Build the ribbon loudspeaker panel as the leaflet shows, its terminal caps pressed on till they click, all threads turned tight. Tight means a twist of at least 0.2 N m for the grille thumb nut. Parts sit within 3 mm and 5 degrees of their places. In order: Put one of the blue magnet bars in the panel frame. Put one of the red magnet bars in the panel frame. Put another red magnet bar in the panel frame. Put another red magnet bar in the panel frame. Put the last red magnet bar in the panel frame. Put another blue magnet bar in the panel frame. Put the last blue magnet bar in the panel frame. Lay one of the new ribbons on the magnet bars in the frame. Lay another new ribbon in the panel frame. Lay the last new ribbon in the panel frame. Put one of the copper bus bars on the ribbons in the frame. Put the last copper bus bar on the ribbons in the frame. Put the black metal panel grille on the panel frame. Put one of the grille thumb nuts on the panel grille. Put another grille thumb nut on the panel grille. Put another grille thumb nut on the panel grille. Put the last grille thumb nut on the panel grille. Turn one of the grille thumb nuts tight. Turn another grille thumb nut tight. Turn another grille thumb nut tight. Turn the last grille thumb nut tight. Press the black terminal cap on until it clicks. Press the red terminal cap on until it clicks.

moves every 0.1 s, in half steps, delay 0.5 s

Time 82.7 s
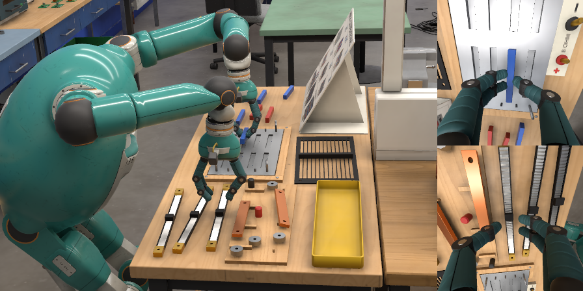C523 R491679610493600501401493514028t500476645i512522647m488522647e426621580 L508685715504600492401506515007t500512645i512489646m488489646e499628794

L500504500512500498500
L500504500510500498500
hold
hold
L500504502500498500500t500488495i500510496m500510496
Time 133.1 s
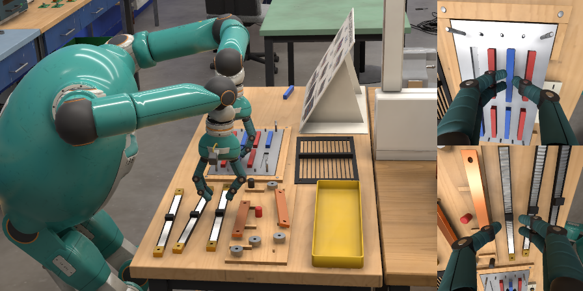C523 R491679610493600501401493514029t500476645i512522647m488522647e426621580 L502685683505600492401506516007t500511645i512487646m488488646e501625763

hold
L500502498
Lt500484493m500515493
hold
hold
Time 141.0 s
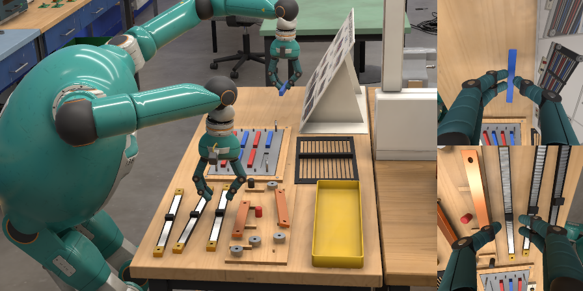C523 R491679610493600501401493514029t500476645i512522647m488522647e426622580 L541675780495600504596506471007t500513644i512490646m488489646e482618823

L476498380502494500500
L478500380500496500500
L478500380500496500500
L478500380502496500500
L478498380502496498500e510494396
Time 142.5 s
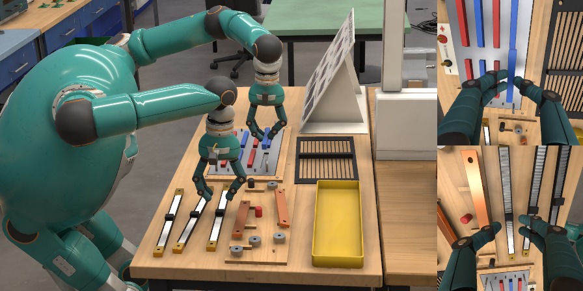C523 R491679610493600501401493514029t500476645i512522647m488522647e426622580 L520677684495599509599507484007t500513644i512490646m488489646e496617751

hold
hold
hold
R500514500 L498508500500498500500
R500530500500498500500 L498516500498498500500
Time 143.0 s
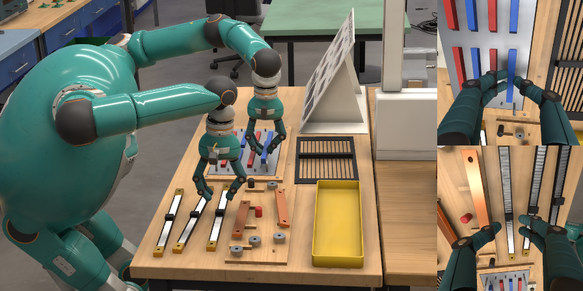C523 R491679611493600501401493514029t500476645i512522647m488522647e426622580 L519683680495600508599506484007t500513644i512490646m488489646e495621745

R498538500 L498520500
R498536502 L500514500
R500532500 L499508496
R500524500 L499502494498500500500
R500514500 L500504498492500502500
L500506502488500500500
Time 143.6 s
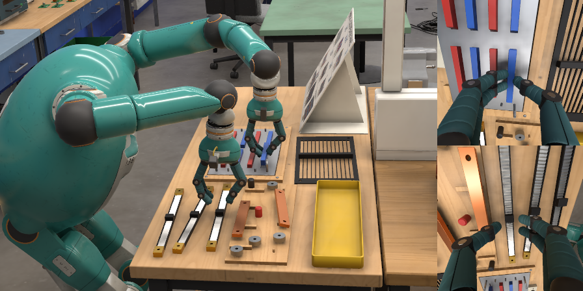C523 R491682610493600501401493513029t500476645i512522647m488522647e426622580 L519685680496600508599505485007t500513644i512490646m488489646e496622746

L500504502490500500500
hold
L500502500
hold
hold
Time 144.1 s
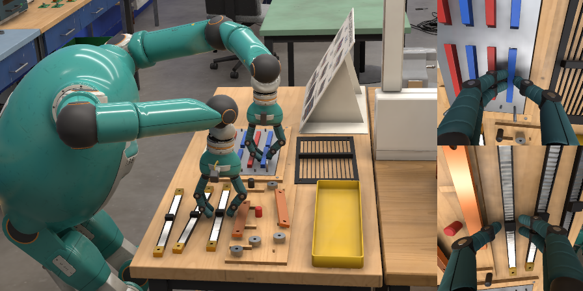C523 R491690611493600501401493513029t500476645i512522647m488522647e427623580 L519687680495600505599506485007t500513644i512490646m488489646e496623747

Rt500505500i500495500m500495500 Lt500492497i500507498m500507498
Lt500500501i500501500m500501500
Rt500505500i500495500m500494500 Lt500502500i500499500m500499500
Rt500505500i500494500m500494500 L500500500t500503500i500498500m500498500
Rt500505500i500495500m500495500 L500482500i500498499m500498499
Rt500499500i500494500m500494500 L501458506t500502500
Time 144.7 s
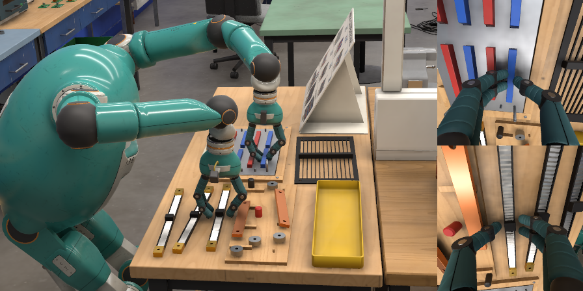C523 R491690611493600501401493513029t500476645i512522647m488522647e427623580 L519687680495600500599505485007t500513644i512490646m488489646e497623750

Rt500503498i500497498m500496498 L499440527i500497500m500497500
Rt500510496i500493497m500493497 L495434554
R500498502t500516493i500491495m500491495 L493452585t500501500
R500490502t500516494i500490496m500490496 L490472610t500501501
R500472502i500489496m500489496 L488484621500498500500i500499500m500499500e494474624
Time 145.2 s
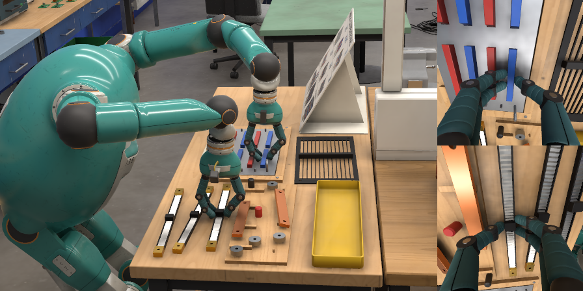C523 R491690611493600501401493513016t500483646i512516647m488515647e427623580 L519686680495600501599505485012t500516645i512487647m488487647e497622750

R501452506 L488484623
R502440532 L490484620502500500500
R507440564 L490486620
R511460596 L490488620500500500500
R513486616500502500500e575486528 L490486620500500498500
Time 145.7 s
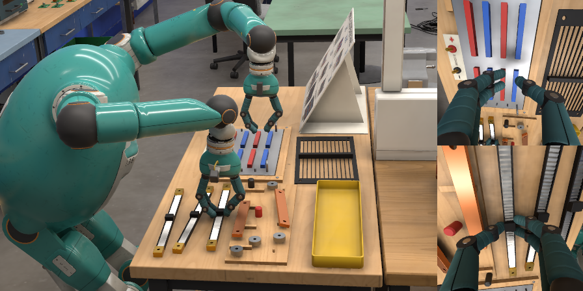C523 R491689611493600501401493513013t500484645i512514646m488514646e427623580 L518673697496600500599504485016t500517645i512484647m488484647e498614769

R515498624e585486536 L490486620
R513498626500502500500 L488484621
R514500628500502502500 L488484621
R515500625 L489486618502500500500e429506582
R515500625e591488575 L490488612502500498500e429506572
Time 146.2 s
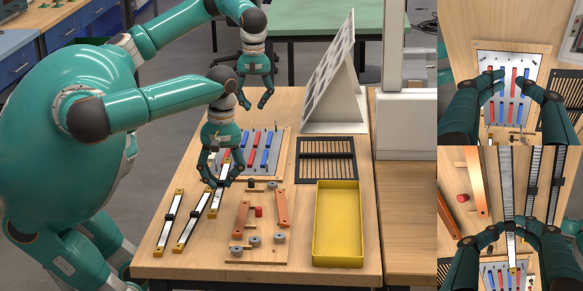C523 R493676623493600501401493513013t500484645i512514646m488514647e434621582 L516669730497600500599503485017t500518646i512484647m488483647e492610801

R513498624500502500500e585486585 L490488600
R515498625e580490592 L493490577
R515502625e573494599 L495494548
R516508617 L500496520
R510518602502502500500 L501500506500500500500
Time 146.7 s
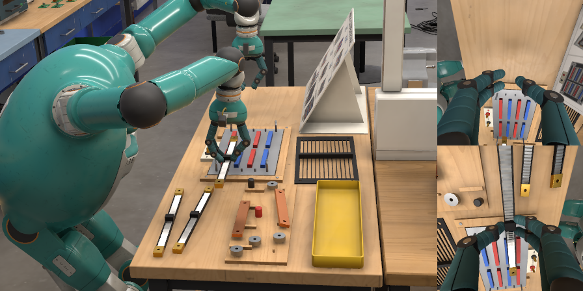C523 R497676658493600501401493514013t500484645i512514646m488514647e459619595 L513665763499600500599501485017t500517646i512484647m488483647e475612827

R506528562
R502532522
R500522502
hold
hold
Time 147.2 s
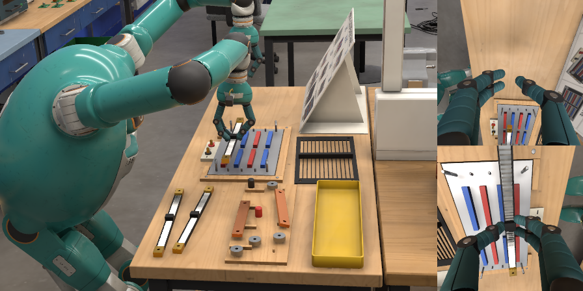C523 R501677692493600500401493515013t500484645i512514646m488514647e480617621 L512662781500600500599500485017t500517646i512484647m488483647e464614837

R500500500
hold
hold
hold
R498508502502500498500
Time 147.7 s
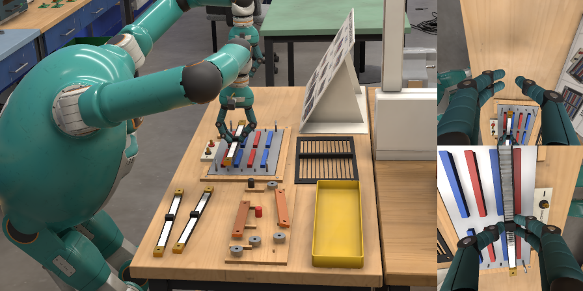C523 R502682700493600501402493516013t500484645i512514646m488514647e484619627 L512662781500600500599500485017t500517646i512484647m488483647e464614837

R498514502502498498500
R498514500
R500510500
R500508500
R500508500
hold
R500504500
hold
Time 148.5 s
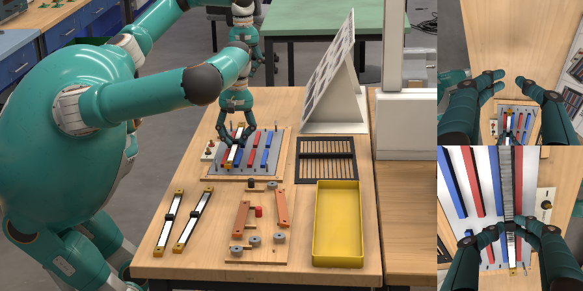C523 R502685700494600502401494515013t500484645i512514646m488514647e485621627 L512662781500600500599500485017t500517646i512484647m488483647e464614837

hold
Rt500507498i500494498m500494498
Rt500501500i500499500m500499500
Rt500499500i500502500m500502500
R500500500t500498499i500503500m500503500
R500480498t500498499i500504500m500504500
R496458491
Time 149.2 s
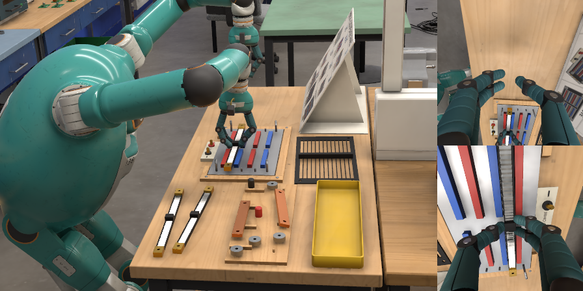C523 R502686700494600502401494515013t500484645i512514646m488514647e485621627 L512662781500600500599500485017t500517646i512484647m488483647e464614837

R489450457i500502500m500503500
R478456423500502500500e455476428
R472474393i500501500e438484404
R468490382500502502500
R467498378500504502500
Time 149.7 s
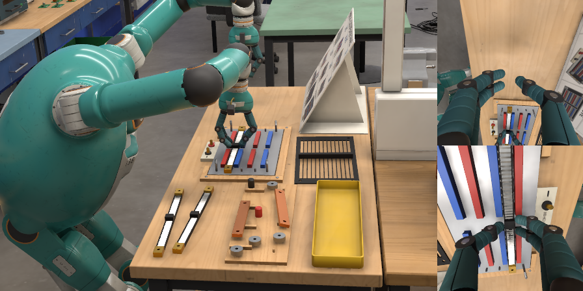C523 R502684700494600502401493515018t500481645i512517646m488516647e485621627 L512663781500600500599500485017t500517646i512484647m488483647e464614837

R467500378
R467500378498502500500
R467500376498502500500
R469498378498502502500
R469498378498502502500
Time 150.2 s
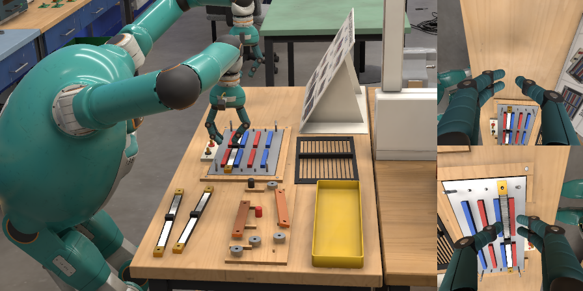C523 R496675679494600503402494517022t500480645i512519646m488519647e471616608 L512662781500600500599500485017t500517646i512484647m488483647e464614837

R469500378498504500500
R468500380
R468502384498502500500
R473506395498502500500
R485520434e450506496
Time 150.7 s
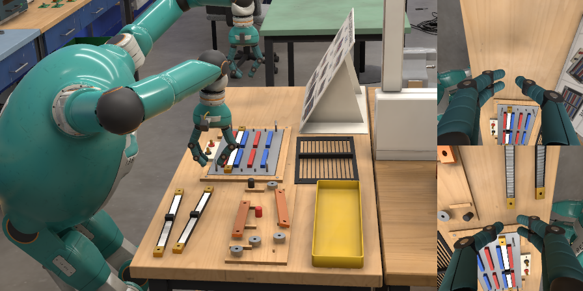C523 R487675645494600502402493519022t500480645i512519646m488519647e443619586 L512662781500600500599500485017t500517646i512484647m488483647e464614837

R494530473e481508498
R501520494
R500508498
hold
hold
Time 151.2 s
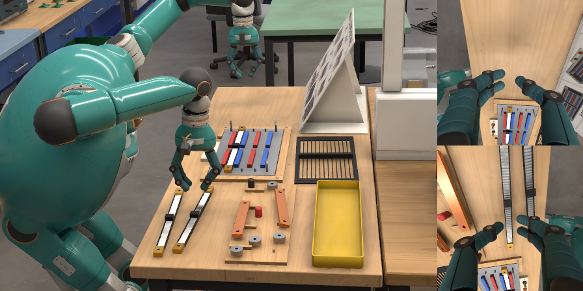C523 R478676613493600502403493522022t500480645i512519646m488519647e414620580 L512662781500600500599500485017t500517646i512484647m488483647e464614837

hold
R500512502t500496500i500504500m500503500
R500526500500502500500
R502534500i500503500
R502536500
